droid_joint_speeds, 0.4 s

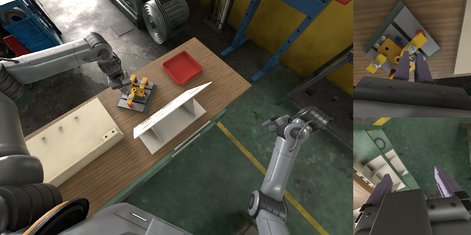R joints 25 12 -1 87 28 -115 17, 542 -360 126, 0 0 -100, -74 -67 0, 94. L joints 89 61 -104 90 -75 -1 160, 485 424 140, 1 0 -100, -67 75 -1, 16. Torso joints 569. Base. Camera 212 21 776, 34 13 -93, 37 -93 0

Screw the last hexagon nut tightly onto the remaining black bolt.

[0.00, 0.00, 0.00, 0.00, 0.00, 0.00, 0.00, 0.00, -0.07, -0.02, 0.00, -0.04, 0.07, -0.02, 0.03, 1.00, 0.000, 0.000, 0.000, 0.000]
